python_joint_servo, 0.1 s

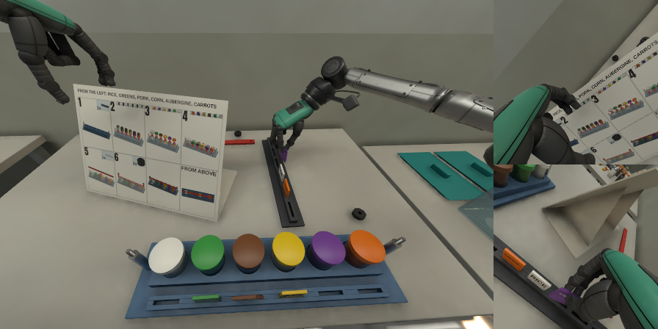R joints 106 41 -96 75 129 -75 -71, 557 -134 101, 1 0 -100, -16 99 0, 1, tips 15 37 124, 24 51 126, 6 53 125, -10 41 64, -22 39 58. L joints 91 63 -38 110 83 -101 25, 479 271 309, 0 1 -100, -96 27 0, 70, tips 14 -4 124, 23 -89 125, 6 -89 125, -10 -40 66, -21 -39 60. Torso joints 211. Base. Head -2 34. Camera 160 -3 413, 72 -3 -69, -4 -100 1
right.servo_j([1.841, 0.717, -1.675, 1.302, 2.259, -1.307, -1.240])
right.gripper.move(0.001)
right.move_thumb(0.015, 0.037, 0.124)
right.move_index(0.024, 0.051, 0.126)
right.move_middle(0.006, 0.053, 0.125)
right.move_ring(-0.010, 0.041, 0.064)
right.move_little(-0.022, 0.039, 0.058)
left.servo_j([1.580, 1.099, -0.657, 1.913, 1.444, -1.755, 0.431])
left.gripper.move(0.070)
left.move_thumb(0.014, -0.004, 0.124)
left.move_index(0.023, -0.089, 0.125)
left.move_middle(0.006, -0.089, 0.125)
left.move_ring(-0.010, -0.040, 0.066)
left.move_little(-0.021, -0.039, 0.060)
torso.move(0.211)
base.move(0.000, 0.000, 0.000)
head.move(-0.040, 0.602)

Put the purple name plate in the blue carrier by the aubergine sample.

right.servo_j([1.897, 0.783, -1.666, 1.371, 2.313, -1.484, -1.400])
right.gripper.move(0.000)
right.move_thumb(0.017, 0.053, 0.118)
right.move_index(0.022, 0.043, 0.122)
right.move_middle(0.005, 0.045, 0.121)
right.move_ring(-0.010, 0.041, 0.061)
right.move_little(-0.021, 0.039, 0.056)
left.servo_j([1.581, 1.098, -0.658, 1.913, 1.444, -1.756, 0.432])
left.move_thumb(0.015, -0.003, 0.124)
left.move_ring(-0.010, -0.040, 0.065)
head.move(-0.038, 0.600)
